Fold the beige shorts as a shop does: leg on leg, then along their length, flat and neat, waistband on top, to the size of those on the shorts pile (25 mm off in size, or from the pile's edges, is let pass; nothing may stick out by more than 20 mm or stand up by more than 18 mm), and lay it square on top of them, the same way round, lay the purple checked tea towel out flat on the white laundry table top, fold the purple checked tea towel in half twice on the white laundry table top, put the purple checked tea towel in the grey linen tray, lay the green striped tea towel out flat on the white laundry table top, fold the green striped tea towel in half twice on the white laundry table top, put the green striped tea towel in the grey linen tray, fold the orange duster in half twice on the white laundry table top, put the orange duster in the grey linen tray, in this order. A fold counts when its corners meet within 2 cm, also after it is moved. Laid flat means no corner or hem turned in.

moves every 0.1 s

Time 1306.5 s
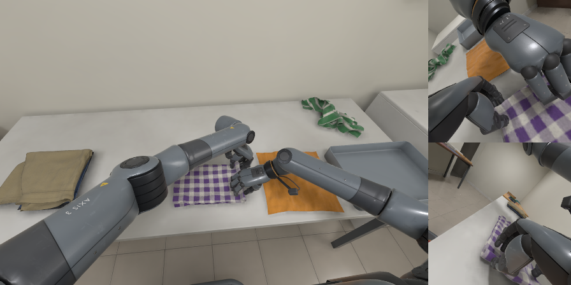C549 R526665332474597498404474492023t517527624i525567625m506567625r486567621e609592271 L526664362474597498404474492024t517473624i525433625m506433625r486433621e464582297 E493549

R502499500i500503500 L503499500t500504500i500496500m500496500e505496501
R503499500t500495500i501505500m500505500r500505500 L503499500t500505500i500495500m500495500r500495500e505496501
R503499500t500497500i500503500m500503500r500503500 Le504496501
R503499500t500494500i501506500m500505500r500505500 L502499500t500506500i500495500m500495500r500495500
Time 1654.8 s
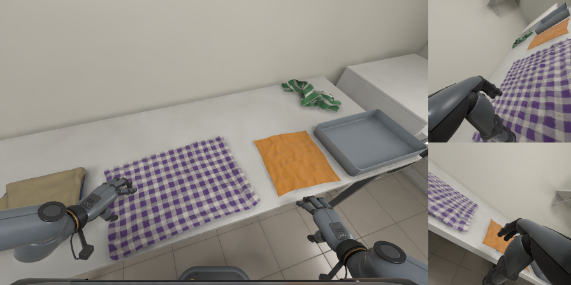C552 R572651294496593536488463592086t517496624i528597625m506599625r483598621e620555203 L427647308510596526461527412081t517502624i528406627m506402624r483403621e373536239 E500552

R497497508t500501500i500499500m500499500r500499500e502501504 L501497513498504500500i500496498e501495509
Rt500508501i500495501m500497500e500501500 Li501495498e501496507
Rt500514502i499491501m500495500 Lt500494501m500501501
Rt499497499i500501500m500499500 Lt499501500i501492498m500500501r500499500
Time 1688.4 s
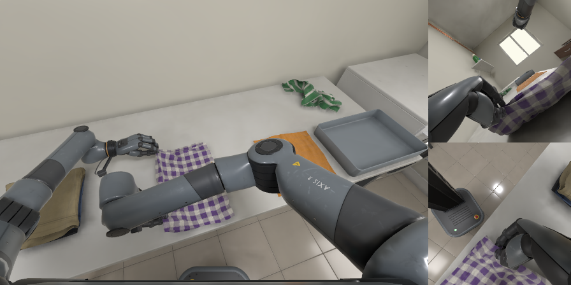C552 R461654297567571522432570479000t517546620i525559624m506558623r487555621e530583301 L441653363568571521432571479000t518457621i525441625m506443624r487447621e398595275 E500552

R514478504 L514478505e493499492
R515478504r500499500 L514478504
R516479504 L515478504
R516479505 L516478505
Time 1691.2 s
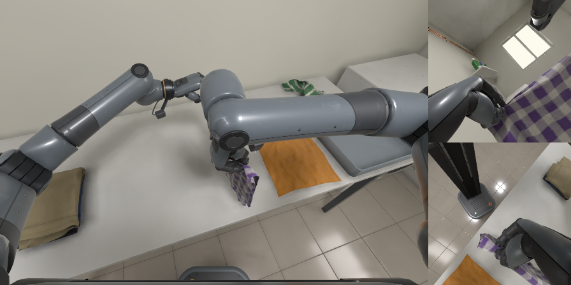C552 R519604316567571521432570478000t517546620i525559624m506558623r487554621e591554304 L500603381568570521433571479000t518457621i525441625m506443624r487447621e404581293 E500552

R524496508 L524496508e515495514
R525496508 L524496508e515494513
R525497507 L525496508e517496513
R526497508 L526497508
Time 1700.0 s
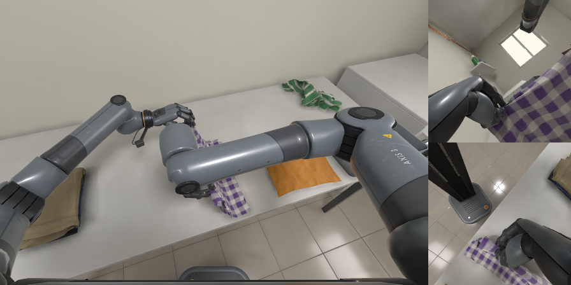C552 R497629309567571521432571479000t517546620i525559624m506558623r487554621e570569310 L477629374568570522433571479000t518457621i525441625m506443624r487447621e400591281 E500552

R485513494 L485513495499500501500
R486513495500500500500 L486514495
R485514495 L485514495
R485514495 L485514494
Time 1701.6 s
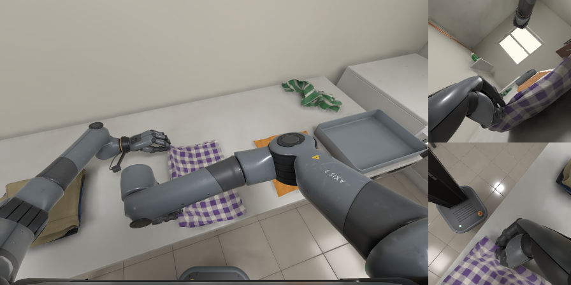C552 R471655300568570521433571479000t517546620i525559624m506558623r487554621e541582305 L451654366567571521432570478000t518457621i525441625m506443624r487447621e401598276 E500552

R486514495 L485514495
R486514495 L485514495
R485514495 L486513495
R485514495 L486513495
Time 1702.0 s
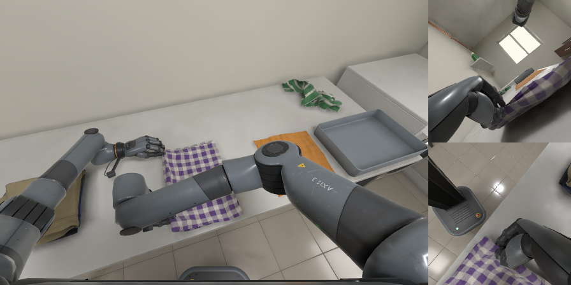C552 R464661298568570521433571479000t517546620i525559624m506558623r487554621e534585301 L445660364567571521432570479000t518457621i525441625m506443624r487447621e403598277 E500552

R485513495 L485514495
R485513495 L485513495
R486511496 L486511495
R488509496 L487510496
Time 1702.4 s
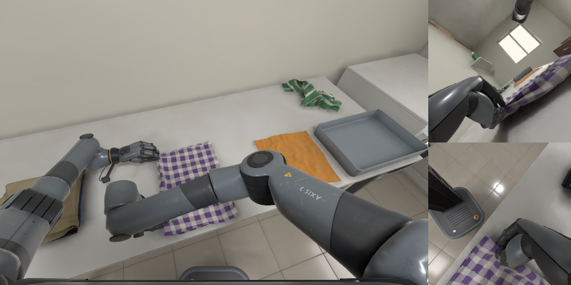C552 R459666296568570521433571479000t517546620i525559624m506558623r487554621e527587297 L439665362567571521432570478000t518457621i525441625m506443624r487447621e406598281 E500552

R491507497 L491507497
R494505498 L494505498
hold
R499501499
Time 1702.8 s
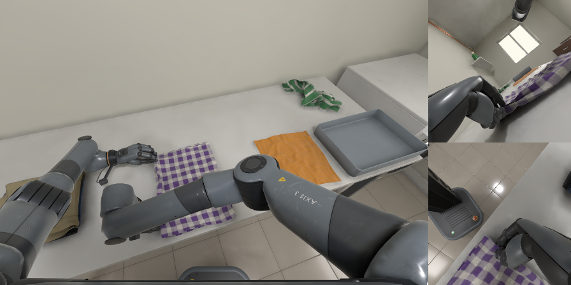C552 R456668296568571521433571479000t517546620i525559624m506558623r487554621e523588294 L436668361567571521432570479000t518457621i525441625m506443624r487447621e409597285 E500552

hold
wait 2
Rt503515493i499486495 Lt502482492i499515494m500508497
Rt502511496i499489497m500497499 Lt501488496i499511496m500506498
Rt502509497i499490497 L500499499t501490497i499510497m500505498
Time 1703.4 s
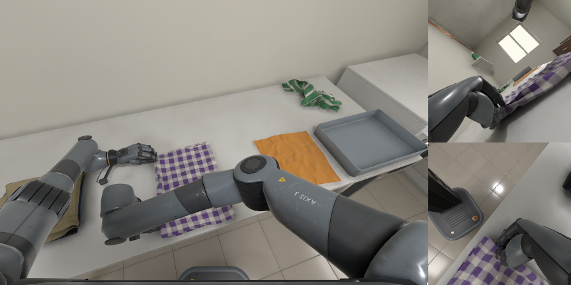C552 R455668295567571521432571479000t517545621i525558625m506558624r487554621e523588294 L436668361567571521432570478000t518457622i525441625m506442625r487447621e409597285 E500552

R500499500t501504499i499493498m500499500r500502500 Lt500495498i499507497m500503498r500498500
Rt501495501i500498499m500501500r500505500 Lt499504500i500502499m500499499r499494500
R500499500t500488503i500502500m500503501r499507500 L500499500500500499500t499510502i500499500m500497500r499493500
Rt500487503i500503500 Lt499510502i500497500m500497500r499493500
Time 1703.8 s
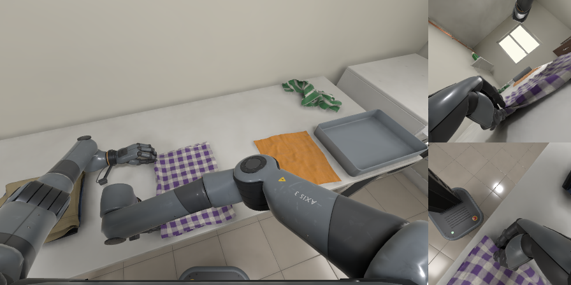C552 R455668296567571521432571479004t517539623i525559624m506560624r486559621e523588294 L436667361567571521432571478005t517463623i525441624m506441624r486442621e409597284 E500552

Rt500490502 L500500500
Rt500496500
Lt500501500
Rt500499500i500501500m500502500r500502500 Lt500503500i500498500m500497500r500497500
Rt500497500i500503500m500503500r500503500 Li500497500
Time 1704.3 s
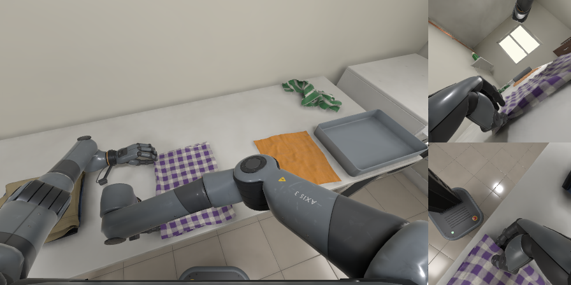C552 R455668296567571521432571479013t517532624i525562625m506562625r486562621e523588294 L435667361567571521433571478014t517469624i525438624m506438624r486437621e409597285 E500552

R500499500
L500499500
Rt500498500i500502500m500502500r500502500 Lt500502500i500498500m500498500r500498500
hold
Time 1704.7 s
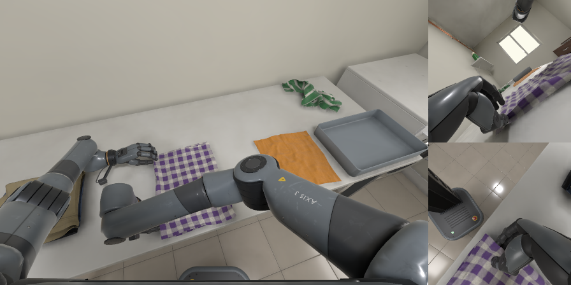C552 R455668296567571521432571479019t517529624i525565625m506565625r486565621e523588294 L435667361567571521432571478020t517471624i525435624m506435625r486435621e409597285 E500552

hold
hold
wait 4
L501499499
hold
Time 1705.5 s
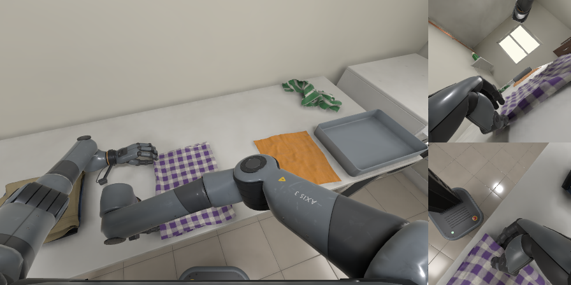C552 R455668295567571521432571479020t517529624i525565625m506565625r486565621e523588294 L436667361567571521432571478021t517472624i525434624m506435625r486434621e408597284 E500552

hold
L500500500
R500500499
R498499499499500502500 L498500499
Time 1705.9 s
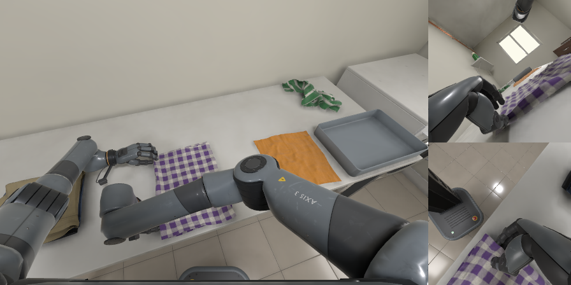C552 R455668295567571521432570479020t517529624i525565625m506565625r486565621e523588294 L435667361567571521433571478021t517472624i525434624m506435625r486434621e408597284 E500552

R495499498499500504500t500499500r500501500 L495500498
R492499497498500505500 L492499498
R491499497497500507500 L490499497
R491499497497500508500 L490499497
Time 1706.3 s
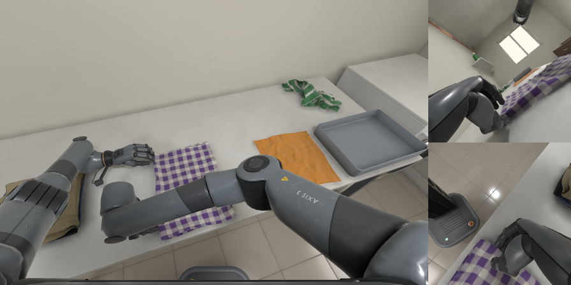C552 R451667294560578518426563477021t517528624i525565625m506565625r486566621e525589295 L432667359567571521433571478021t517472624i525434624m506435625r486434621e409596285 E500552

R491498497498500508500i500501500m500501500 L491499497500500501500t500501500i500499500m500499500r500499500
R492498497498499508500 L492498497
R494498498498499508500t500499500 L491498497
R495498498497500509500 L491498498
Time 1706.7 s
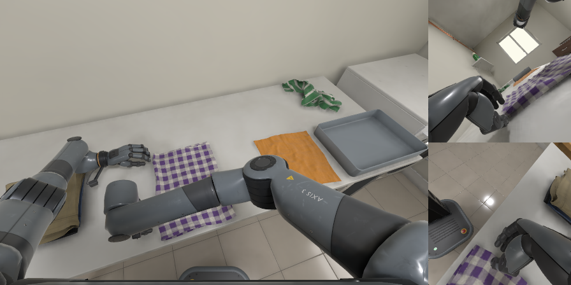C552 R448667293550585516419553474022t516527624i525566625m506566625r486566621e528590296 L428666359567571521432570479022t516473624i525434624m506434625r486433621e408595285 E500552

R496497499497500509500t500498500i500501500m500501500r500501500e512500506 L492498499500500501500t500501500i500499500m500499500r500499500
R498496500498501508500e511497507 L490495501499499504500
R498494499498501507500t500498500i500502500m500502500r500502500e511496507 L493493498498498507500t500502500i500498500m500498500r500498500e468501467
R498490498498501507500e512497507 L497490493497497507500e464497462
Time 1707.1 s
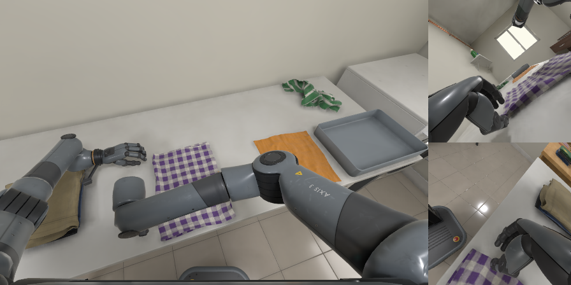C552 R446665292540591512413542473026t516525624i525568625m506568625r486568621e533589298 L424664358561576521427564476025t516474623i525432624m506432625r486432621e401595279 E500552

R498486499498501507500t500498500i500502500m500502500r500502500 L498488492497497507500t500503500i500498500m500498500r500498500e469492467
R500484500498501507500 L498484495497497507500
R501483500497501506500i500502500m500502500r500502500 L499482496497497507500i500498500m500498500r500498500
R501482500498501506500 L498482496498498507500
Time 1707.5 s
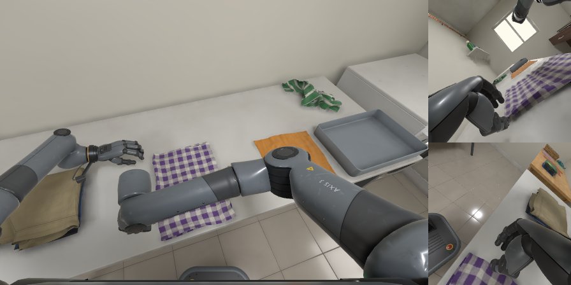C552 R445659292531595509409533473029t516524624i526569625m506569625r485569621e540589301 L423658356552583520423556470029t516476623i526431624m506431625r485430621e388590267 E500552

R500484500498501505500t501499500 L498484496498498506500t501501500
R500488500499501504500m500501500r500501500 L499488497499498504500
R500492500499500503500 L500491498499499502500
R500495501t500499500
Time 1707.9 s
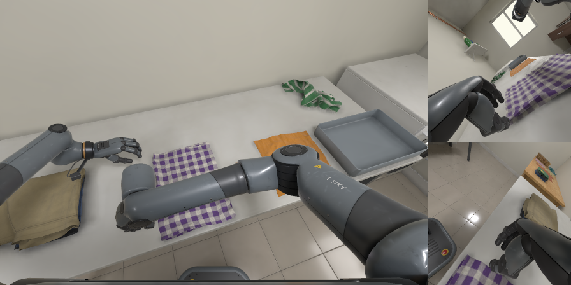C552 R445653292525597507407526473030t517523624i526570625m506571625r485571621e544588302 L422653354546587519420550467031t517477623i526430624m506430625r485429621e383584262 E500552

R500498500
hold
hold
R509496502500501501500i500501500 L501497499500498502500i500499500m500499500r500499500
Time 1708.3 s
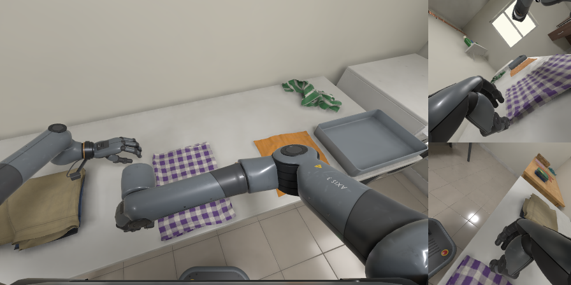C552 R446653292525597507407526473031t517523624i526570625m506571625r485571621e544588302 L422653354546587519420550466031t517477623i526430624m506430625r485429621e383584262 E500552

R520492506499502504500t500499500i500502500m500501500r500501500 L501495498499495503500t500502500i500498500m500498500r500498500
R532490511499503506500 L502493497497491504500
R540488513499503507500t500498500i500502500m500502500r500502500 L504492496497489504500t500502500i500498500m500498500r500498500e487479487
R542488514498503508500 L504491495497488505500
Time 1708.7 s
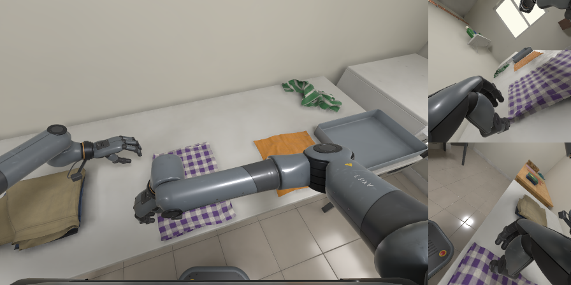C552 R460648297515599505404516477034t517522623i526573625m506572625r485572621e561588303 L423650353538590521423543453035t517479623i526427624m506427625r485427621e379578257 E500552

R541490515498503507500t500498500i500502500m500502500r500502500 L503492494496488505500t500502500i500499500m500498500r500498500
R539491515498503507500t500498500i500501500 L503492494497488505500i500499500
R539493515498504507500t500498500i500502500m500502500r500502500 L504493494497488505500t500502500i500498500m500498500
R539495515498504508500t500498500i500501500 L505495493496488505500
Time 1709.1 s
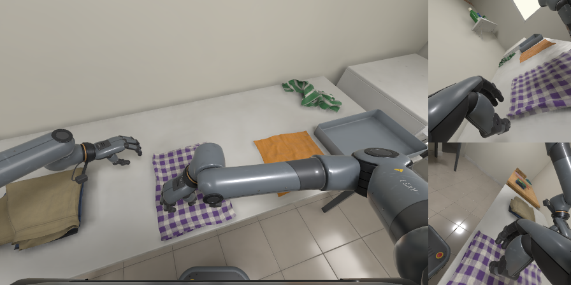C552 R477644303504600501402504482038t517520623i526574625m506574625r485574621e584586297 L424647350526594522430534437038t517480623i526426624m506425625r485426621e374566253 E500552

R535496514499503507500 L504495493497489505500
R522498509499502504500 L502496496499493503500t500501500e498483500
Le499503493
Le500517488
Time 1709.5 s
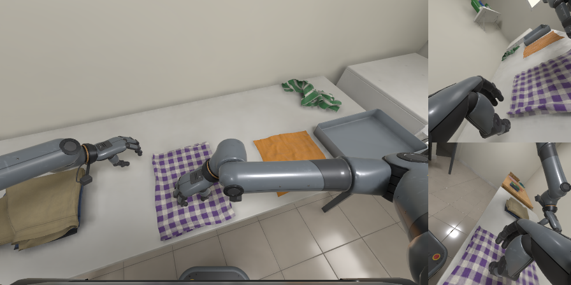C552 R484643306498600500401498485039t517519623i526575625m506575625r485575621e594583292 L424646348521595522434530431040t517481623i526425624m506425625r485425621e372559252 E500552

L499501500e501522487
Le502523486
Le503524485
R504500501t500499500i500501500m500501500r500501500 L500500499499498501500t500501500i500499500m500499500r500499500e504524485
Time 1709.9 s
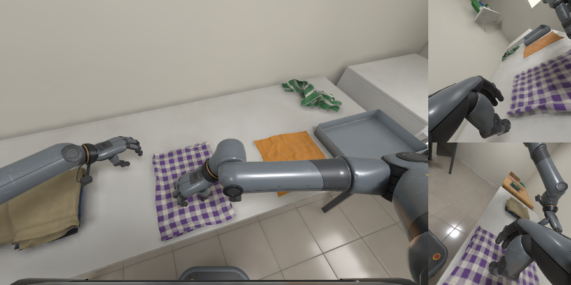C552 R484644306498600500401498485039t517519623i526575625m506575625r485575621e594582292 L425646348521595522435530431040t517481623i526425624m506425625r485425621e374569246 E500552

R514499506499501503500 L500501497498494502500e501507491
R525499512499502506500 L502499494497491504500t500502500r500498500e498493494
R533500515499504509500t500499500i500501500m500501500r500501500 L505498492497488504500i500499500m500499500
R535501516500505510500t500499500 L508499491497486502500t500502500i500499500m500499500r500498500
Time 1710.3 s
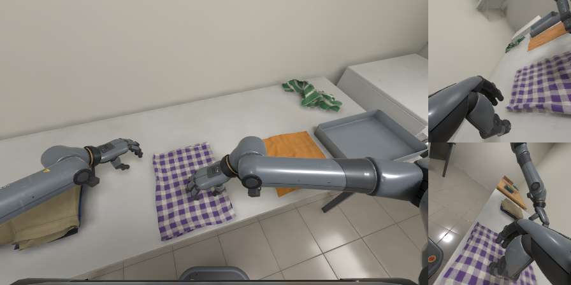C552 R495644312488599499401488489041t517518623i526576625m506576625r485576621e604579286 L426646345514597519444524420042t517483623i526424624m506424625r485424621e374571241 E500552

R534503517500505511500t500498500i500502500m500502500r500502500 L507499490497485501500i500499500m500499500
R532506519500506511500i500501500m500501500r500501500 L504500489497485501500i500498500m500498500r500498500
R530508522500506511500t500498500i500502500m500502500r500502500 L504500489497485502500t500501500
R530511524500505511500 L505500488497484502500t500501500
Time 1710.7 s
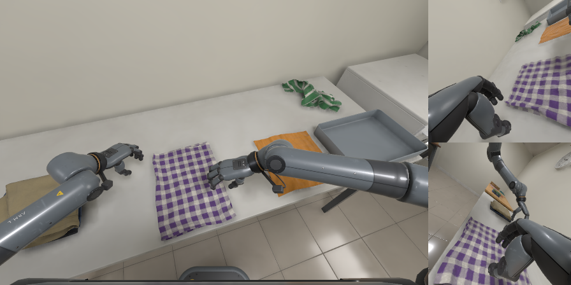C552 R507646319473596501404473497044t517516623i526577625m506577625r485577621e613575277 L428646341509598517461519410045t517484623i526422624m506422625r485422621e380586230 E500552

R529513524500505511500t500498500i500502500m500502500r500502500 L507500488497485502500t500502500i500499500m500499500r500499500
R528514525500505511500r500501500 L508500487497485502500i500499500m500499500r500499500
R526515526500505511500t500498500i500502500m500502500r500502500 L508500485497485502500t500502500i500498500m500498500r500498500
R525517527500505511500i500501500m500501500r500501500 L508500485497485501500
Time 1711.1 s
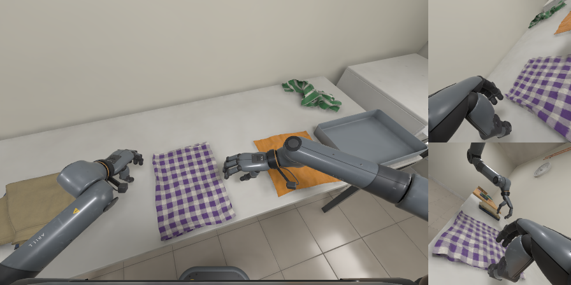C552 R519652331457590504410457504048t517515623i526579625m506579625r485579621e614582269 L430646335503599514483514402048t517485623i526421624m506421625r485421621e389598222 E500552

R522518525500505510500t500498500i500502500m500501500r500502500 L507500486497487501500t500502500i500498500r500498500
R518517522500504509500e488520499 L506500488497489501500m500499500
R514513517500503507500m500501500 L505500490497491501500
R510509513500503504500 L504500493498493501500
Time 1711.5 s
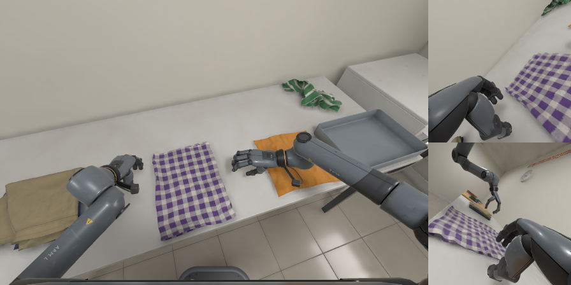C552 R527659341444583507418444510051t516513623i527581625m506581625r484581621e609591268 L433645329500600509502509400051t517487623i527419624m506419625r484419621e396604218 E500552

R505506507500502502500 L502500496
L501500498
L500500499500500500500
hold
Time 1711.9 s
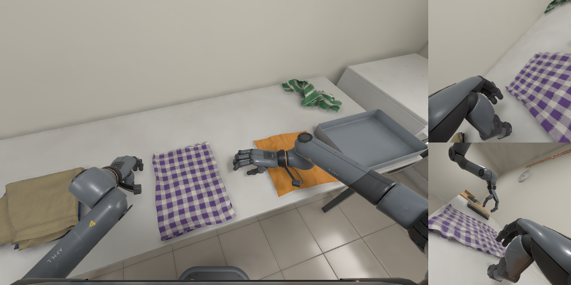C552 R528660342443582507419443511051t516513623i527581625m506581625r484581621e607593268 L434645328499600509504509400051t517487623i527419624m506419625r484419621e398605218 E500552

hold
Re498505496
Re494513491
Re491517488 L500500500
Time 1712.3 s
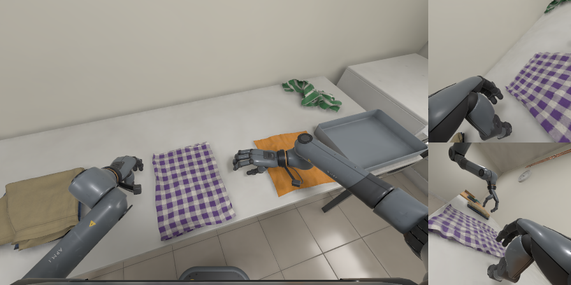C552 R528660342443582507419443511051t516513623i527581625m506581625r484581621e606596266 L434645328499600509504509400051t517487623i527419624m506419625r484419621e397605217 E500552

Re490517488
R498500501499502499500e493512491 L502500500
R496500503498505497500e498506493 L504500501499499500500
R493500505497509495500 L505501501499498500500
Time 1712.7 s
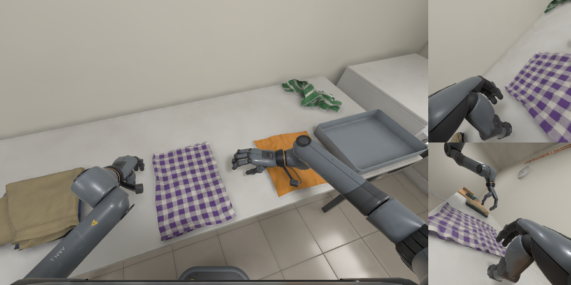C552 R527660343446584508418446517051t516513623i527581625m506581625r484581621e603601262 L435645329499600508505508400051t517487623i527419624m506419625r484419621e398605218 E500552

R491500506496512494500 L507501501499498500500
R489499506495512494500 L508501500499498499500
R488499505495513494500 L508502501499498499500
R487500505496513493500 L508503501499498500500
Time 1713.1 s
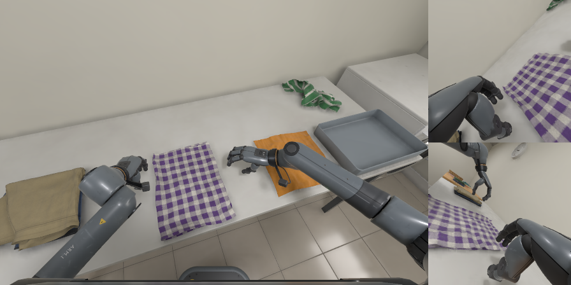C552 R522660346457590511418456537051t517513623i527581625m506581625r484581621e606598263 L438646329499600506508507401051t517487623i527419624m506419625r484419621e400608220 E500552

R487500505496513493500 L508504501500498500500
R488499504495513494500 L508504501499497500500
R487499502495513495500 L508505501
R485499501496513494500 L508505502499498500500
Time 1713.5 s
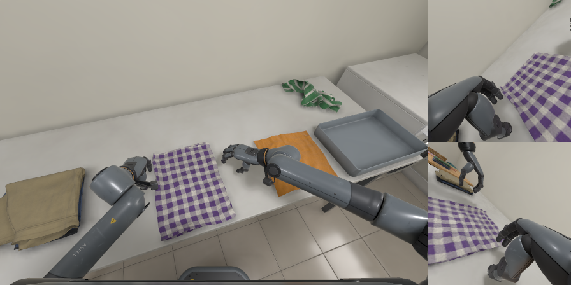C552 R517660347468594511423467555051t517513623i527581625m506581625r484581621e608594266 L442649329499600505512505401051t517487623i527419624m506419625r484419621e403610222 E500552

R485499502496513494500 L507506501499498500500
R487500503496514493500 L507506501500498500500
R487501502495514493500 L508507502500497500500
R487501501495514493500 L508508502499497499500
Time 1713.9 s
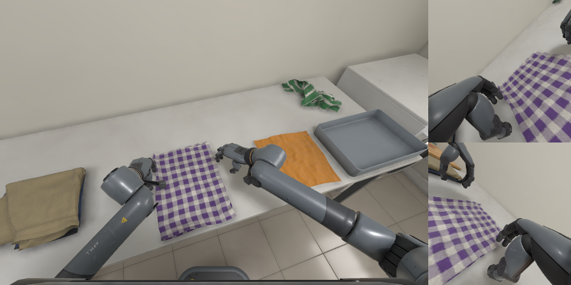C552 R511660348479597510433479571051t517513623i527581625m506581625r484581621e597608260 L445651330499600504516504401051t517487623i527419624m506419625r484419621e407613224 E500552

R488502501496513493500 L507509502499498499500
R487502500496513493500 L507509502499498500500
R486501499495513493500 L508509502499498500500
R486500499495513493500 L508510502499498500500
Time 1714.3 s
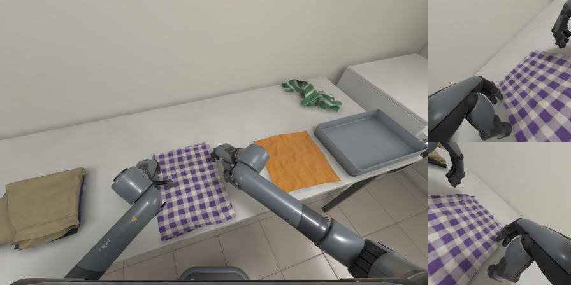C552 R506660348491599505447491585051t517513623i527581625m506581625r484581621e584616258 L449656331499600502519503402051t517487623i527419624m506419625r484419621e410615226 E500552

R487501499495513493500 L507511502499498500500
R487503498496511494500 L507511502499498500500
R486505496497509496500 L507513502e504503504
R487511496499505497500 L507517502500499500500e503502503
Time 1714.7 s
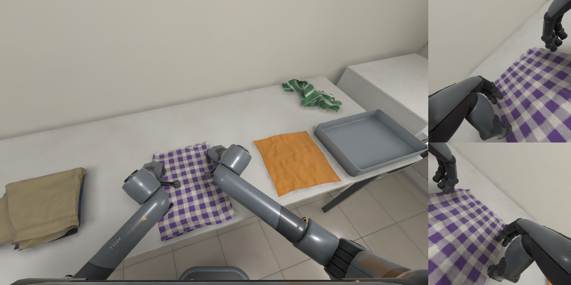C552 R500662347499600500461499592051t517513623i527581625m506581625r484581621e573619260 L452661332499600501521501402051t517487623i527419624m506419625r484419621e413617228 E500552

R489518496 L506520501
R491519497500500500500 L504517501
R493515498 L503513501
R497508499 L502507501
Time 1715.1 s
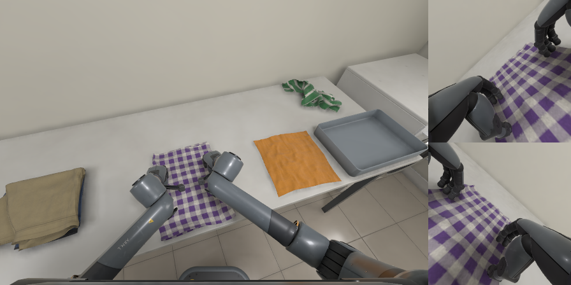C552 R496669346500600500462500592051t517513623i527581625m506581625r484581621e569620259 L453668332499600501522501402051t517487623i527419624m506419625r484419621e415618228 E500552

L501502500
R500500499
hold
hold
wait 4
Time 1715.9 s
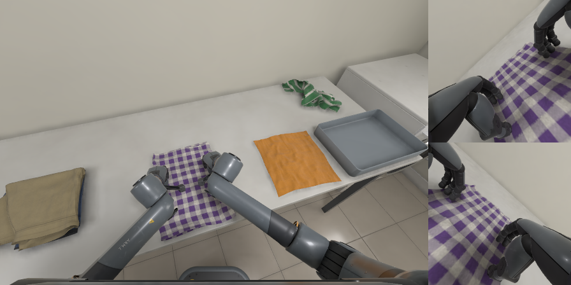C552 R496669346500600500461500592051t517513623i527581625m506581625r484581621e569620259 L454668332499600501522501402051t517487623i527419624m506419625r484419621e415618228 E500552

R500502500 L500502500
R500504499 L500504500
R500505498 L500505500
R501504499 L500505499
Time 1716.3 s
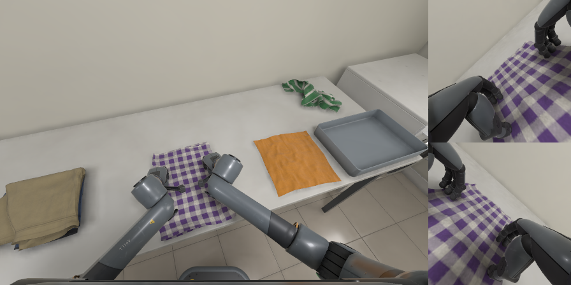C552 R496671345500600500461500592051t517513623i527581625m506581625r484581621e569620258 L453670332499600501522501402051t517487623i527419624m506419625r484419621e415618228 E500552

R500502499
hold
R500500500
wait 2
R500500500
R500501500 L500502500
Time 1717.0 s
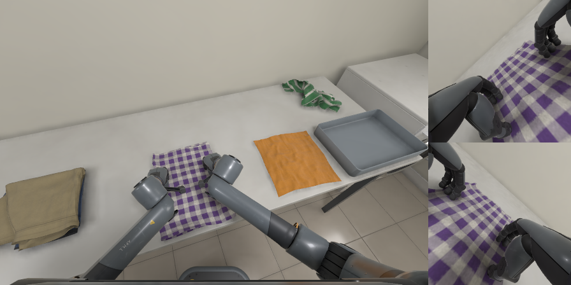C552 R497672345500600500461500592051t517513623i527581625m506581625r484581621e569620258 L453671332499600501522501402051t517487623i527419624m506419625r484419621e415618228 E500552

R500503500 L500503500
R500504500 L500503500
R500504500 L500503500
R500505499 L501504500
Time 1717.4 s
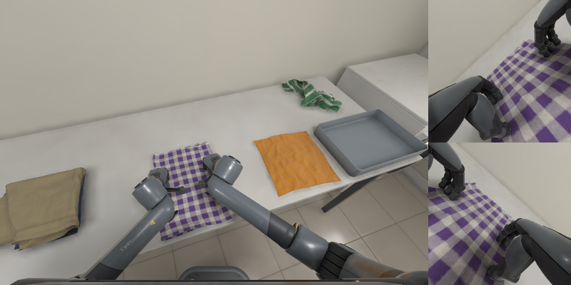C552 R496672345500600501461499592052t516512623i527581625m506581625r484581621e569621258 L453672332499600501522501402051t517487623i527419624m506419625r484419621e416618228 E500552

R500506499m500501500 L501504500
L500505500
R501505500
Rt502500501
L500504500t502501501m500499500
Lr500500499
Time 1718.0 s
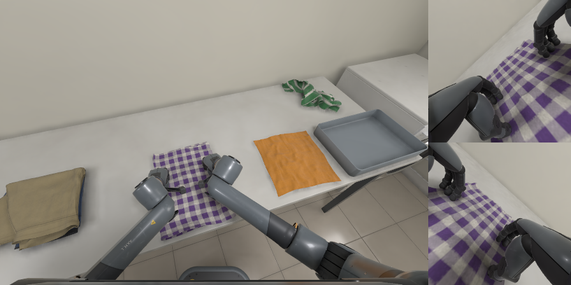C552 R496672346500600501461499592052t516513624i527581625m506581625r484581621e569621259 L454672332499600501522501402051t516487624i527419624m506419625r484419621e416619229 E500552

Rt502500500
hold
Li500499501
Ri500500499 Lr500500501
Rt502500500 Lt503501500
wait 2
R500506500499500500500i500500501 L500504500
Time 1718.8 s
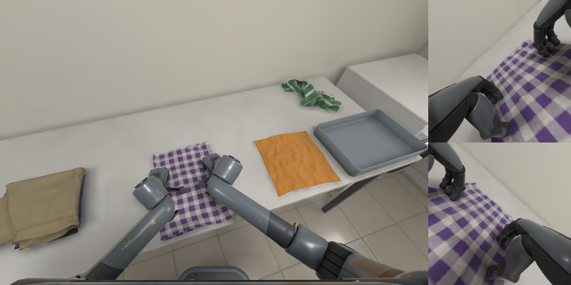C552 R496672346500600501461499592052t517512623i527581624m506581624r484581621e569621259 L454672333499600501522502402052t517488624i527419625m506419625r484419621e416619229 E500552

Rt502500500
Rm500501500 Li500500499
R501505499
Lt501500500
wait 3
Rm500501501
Lt501500500m500501500
Rt501500501i500501500 Lt500500499
R501506500t500500501 Li500500501
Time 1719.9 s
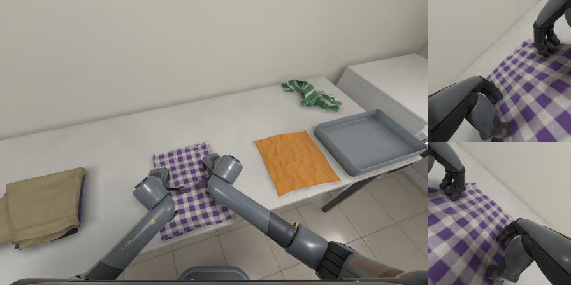C552 R496672346500600500461499592052t518512624i527581625m506581625r484581621e569621259 L454672332499600501522501402052t517488623i527419624m506419625r484419621e416619229 E500552

hold
Lt500499501
L499504500499500499500
hold
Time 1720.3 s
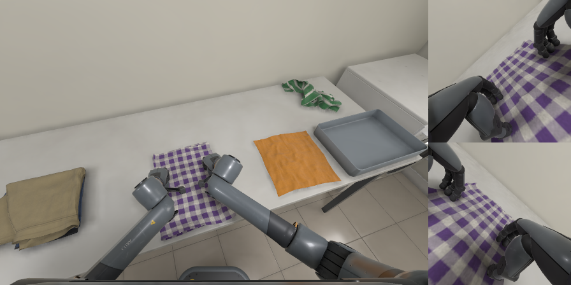C552 R496672346500600500461500592052t517513624i527581625m506581625r484581621e569620259 L454672333500600501522501402052t517488624i527419625m506419625r484419621e416618229 E500552

Ri500500499m500502500
Rt500501500i500499500m500499500r500496500 L500504500t500497500i500502500m500501500r500505500
R501506499t500506499i500497500m500498500r501494500 Lt500493499i500504499m500502499r501506500
Rt500510499i500495500m500497500 Lt500491499i500506499m500503499
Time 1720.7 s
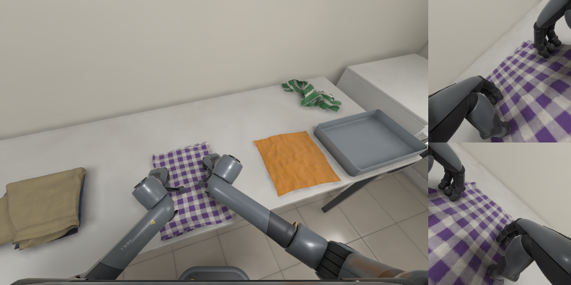C552 R496672346500600500461500592049t517514624i527580625m506580624r485577621e569620259 L454672332500600501522501402048t517485623i526421625m506421624r485423621e416618229 E500552

R501505500t500511499i500494500m500496500 Lr500504500
Rt501511498i499493499m500495499r500497500 Lt501492499i500505499m500503500r500503500
Rt501507499m500495500r500496500 Lt500495500i500504500r500504500
R501506500t500503500i500496500m500496500r500495500 Lm500503500
